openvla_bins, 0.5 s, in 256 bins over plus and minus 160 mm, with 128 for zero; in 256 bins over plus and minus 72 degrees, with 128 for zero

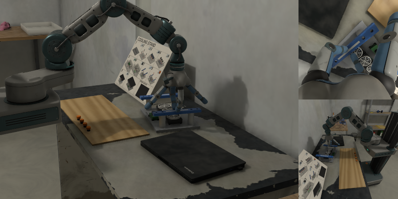R 112 33 1629, 1 96 29, -26 -28 93, 17, tips 0 -14 155, 124 0 138, 0 22 159, -124 0 138. Base. Camera 641, 1 -95 -32

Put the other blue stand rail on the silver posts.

128 129 128 128 128 128 0 128 128 128 128 128 128 128 126 127 128 128 128 128 128 128
